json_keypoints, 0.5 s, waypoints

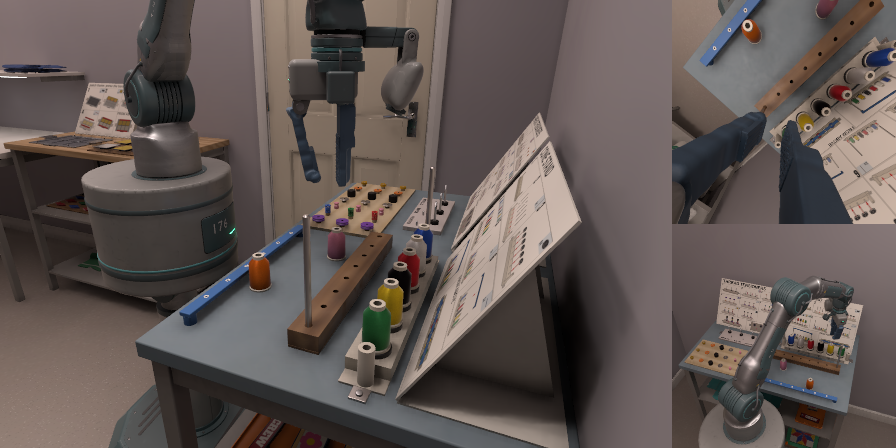R 553 -303 248, 0 1 -100, 91 42 1, 23. Base. Camera 716 -834 395, -27 89 -37, 95 30 1
{"arm": {"points": [552.9, -304.2, 367.8, 534.1, -312.1, 247.6, 572.9, -294.3, 248.0]}, "base": [0.0, 0.0, 0.000]}

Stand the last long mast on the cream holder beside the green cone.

{"arm": {"points": [533.7, -352.7, 350.2, 514.5, -361.4, 230.2, 553.3, -343.6, 230.3]}, "base": [0.1, -0.1, 0.000]}
